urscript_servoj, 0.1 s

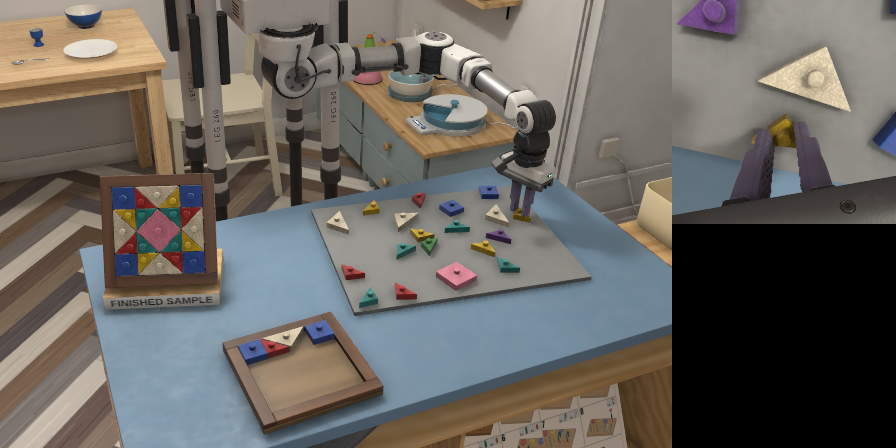R joints -90 91 93 89 89 87 71, 629 406 37, -1 0 -100, -94 -34 1, 20. Torso joints 677. Base. Camera 1810 -553 936, -77 33 -54, 39 92 1
servoj([-1.5778, 1.5851, 1.6289, 1.5516, 1.5593, 1.5219, 1.2473])
rq_move(209)
set_torso([0.677])
set_base([0.000, 0.000, 0.0000])

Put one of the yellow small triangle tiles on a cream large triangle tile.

rq_move(255)
